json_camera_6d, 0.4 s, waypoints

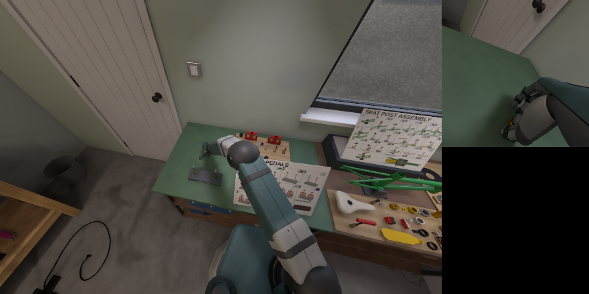R -99 45 1026, -2 58 82, -41 -75 52, 22, tips 15 23 124, 21 75 126, 5 45 118. Base. Head 25 52. Camera 858, 0 -62 -79
{"arm": {"position": [-0.099, 0.045, 1.026], "rotation": [-0.910, 0.326, -0.255, -0.413, -0.749, 0.518], "gripper": 0.022, "thumb": [0.015, 0.023, 0.124], "index": [0.021, 0.075, 0.126], "middle": [0.005, 0.045, 0.118]}, "base": [0.000, 0.000, 0.000], "head": [0.436, 0.908]}

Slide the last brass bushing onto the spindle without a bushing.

{"arm": {"position": [-0.098, 0.048, 1.030], "rotation": [-0.910, 0.325, -0.256, -0.413, -0.750, 0.516], "gripper": 0.022, "thumb": [0.015, 0.023, 0.124], "index": [0.021, 0.076, 0.126], "middle": [0.005, 0.045, 0.118]}, "base": [0.000, 0.000, 0.000], "head": [0.435, 0.908]}
